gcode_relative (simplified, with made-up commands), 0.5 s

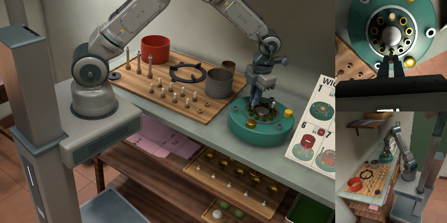R 486 -369 136, 0 0 -100, -36 -93 0, 10. Base. Camera -450 -823 786, 59 55 -59, 71 -71 4

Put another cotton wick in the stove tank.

G91 G1 X-1.0 Y-1.3 Z-6.8 A0.0 B0.0 C0.0 S6.6
